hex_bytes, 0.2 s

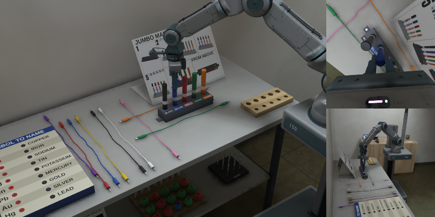R 26 913 1468, 0 100 0, -4 0 100, 20. Base. Camera 1055, -1 58 82, 100 2 0

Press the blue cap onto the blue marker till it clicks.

7FB8007A8800800800FFA800800800
